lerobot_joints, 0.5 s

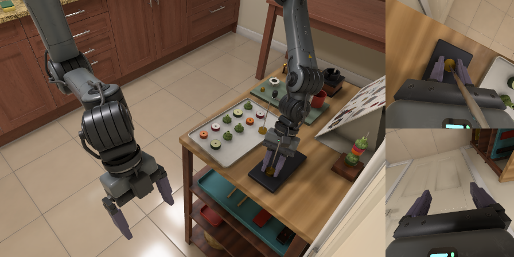R joints -4 -3 8 115 16 -91 -25, 456 -309 233, 34 0 -94, 0 100 0, 94. L joints 52 26 -97 61 -33 0 -136, 501 112 37, 12 -41 -90, -96 -27 0, 29. Torso joints 770. Base. Camera 725 -443 760, -51 49 -71, 69 72 0
{"right_j1.pos": -3.9, "right_j2.pos": -3.3, "right_j3.pos": 8.4, "right_j4.pos": 115.1, "right_j5.pos": 16.2, "right_j6.pos": -91.4, "right_j7.pos": -25.2, "right_grip.pos": 100, "left_j1.pos": 51.9, "left_j2.pos": 25.6, "left_j3.pos": -97.2, "left_j4.pos": 60.5, "left_j5.pos": -33.4, "left_j6.pos": 0.3, "left_j7.pos": -136.0, "left_grip.pos": 31, "t1.pos": 770.0, "forward.pos": 0.0, "left.pos": 0.0, "turn_left.pos": 0.0}

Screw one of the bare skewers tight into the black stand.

{"right_j1.pos": -3.9, "right_j2.pos": -3.3, "right_j3.pos": 8.4, "right_j4.pos": 115.1, "right_j5.pos": 16.2, "right_j6.pos": -91.4, "right_j7.pos": -25.2, "right_grip.pos": 100, "left_j1.pos": 58.2, "left_j2.pos": 16.7, "left_j3.pos": -108.3, "left_j4.pos": 46.1, "left_j5.pos": -39.5, "left_j6.pos": 18.2, "left_j7.pos": -156.1, "left_grip.pos": 45, "t1.pos": 770.1, "forward.pos": -0.1, "left.pos": 0.3, "turn_left.pos": 0.0}
